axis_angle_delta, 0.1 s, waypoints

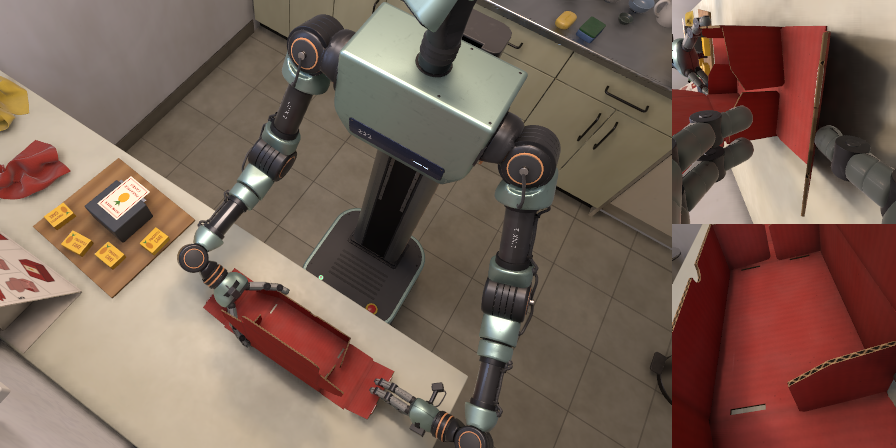R 505 -91 52, 1 88 -47, 99 -8 -13, 126, tips 0 -83 140, 12 77 144, -12 79 144. L 504 250 66, -1 -89 -46, 0 46 -89, 40, tips 0 29 145, 12 -28 147, -12 -28 146. Base. Camera 715 147 1244, -40 -17 -90, -53 84 8

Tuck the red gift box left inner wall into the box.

right position: -0.1 0.0 -0.3; rotation: 0.23 -0.94 0.24 0.7; thumb: 0.0 1.1 0.5; index: 0.0 -0.5 0.2; middle: 0.0 -1.4 0.5
left position: 0.0 -2.9 0.1; rotation: 1.00 -0.04 0.06 2.1; gripper: 3.9; thumb: 0.0 -0.1 0.0; index: 0.0 0.0 0.0; middle: 0.0 -0.1 0.0
base: 0.0 0.0 0.0
